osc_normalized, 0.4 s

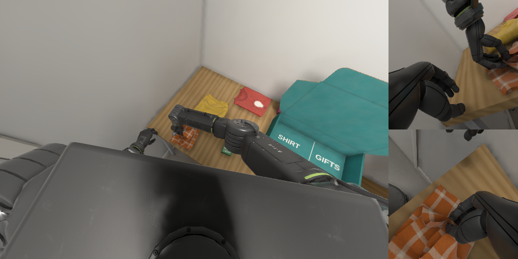R 379 136 831, -14 -49 -86, 24 83 -51, 0, tips 14 38 102, 17 50 105, 3 49 104, -11 45 102, -23 46 92. L 320 270 874, 43 -11 -90, -89 9 -44, 19, tips 13 -23 104, 17 -55 105, 4 -55 105, -10 -55 102, -23 -58 92. Base. Camera 110 13 1538, 40 7 -91, 18 -98 0

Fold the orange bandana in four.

[0.031, 0.082, -0.015, 0.139, -0.042, 0.004, 1.00, 0.000, 0.000, 0.000, 0.000, 0.000, 0.000, 0.000, 0.000, 0.000, 0.000, 0.000, 0.000, 0.000, 0.000, 0.000, 0.000, 0.000, 0.000, 0.000, 0.000, 0.000, 0.51, 0.000, 0.000, 0.000, 0.000, 0.000, 0.000, 0.000, 0.000, 0.000, 0.000, 0.000, 0.000, 0.000, 0.000, 0.000, 0.000, 0.000, 0.000]
